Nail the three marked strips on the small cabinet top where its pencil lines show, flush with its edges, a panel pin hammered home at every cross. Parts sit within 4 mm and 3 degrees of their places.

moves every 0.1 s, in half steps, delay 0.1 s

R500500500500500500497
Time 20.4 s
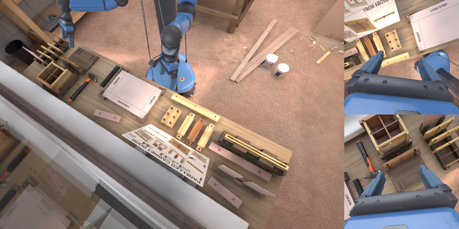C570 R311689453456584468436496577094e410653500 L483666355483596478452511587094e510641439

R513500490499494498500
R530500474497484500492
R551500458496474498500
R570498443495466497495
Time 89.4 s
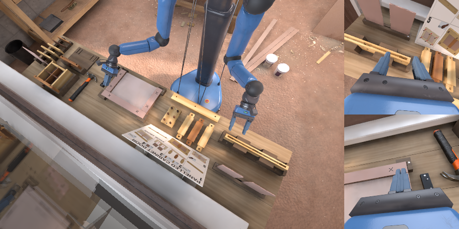C570 R373719385456561434416498555002e471696457 L572702297475564428406500533060e580698412

hold
hold
R503500478
R507502454501500502500
R510506441
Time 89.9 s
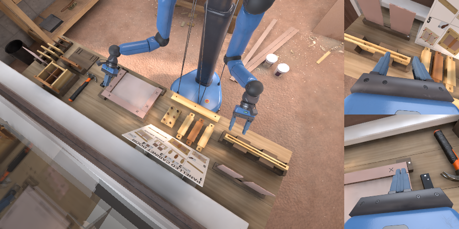C570 R373719383456561434416498555002e470696456 L572702297475564428406500533060e580698412

R508510443
R507510457
R506512472
R502512486
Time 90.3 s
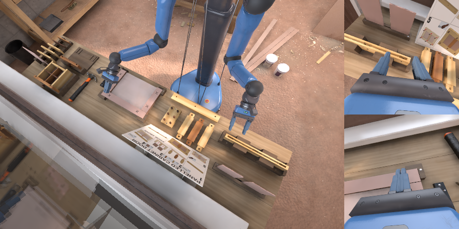C570 R375721371455561434416497555002e468695452 L572702297475564428406500533060e580698412

R502512496
R501512502
R501512502502500499500
R498512501
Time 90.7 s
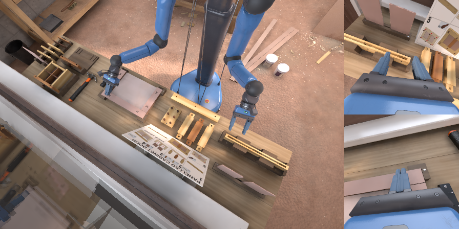C570 R375724369455561434416497555002e468695452 L572702297475564428406500533060e580698412

R500516503503500498500
R500520503
R500526503503500495500
R500530503505500493500
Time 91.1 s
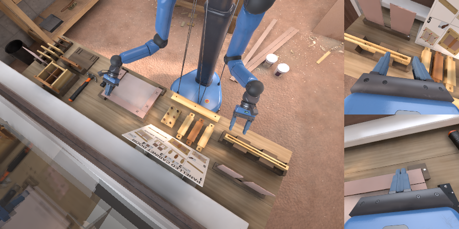C570 R375724369455560434416497555002e468695452 L572702297474564428406500533060e580698412

R500532503
R500534503
R500536503
hold
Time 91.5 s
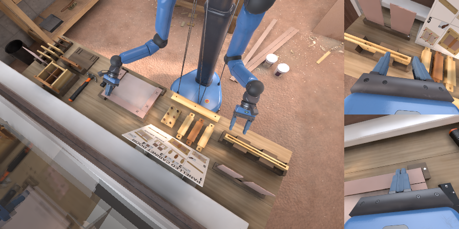C570 R375725370456561434416498555002e467695452 L572702297474564428406500533060e580698412

R500532503
hold
hold
hold
R500528500
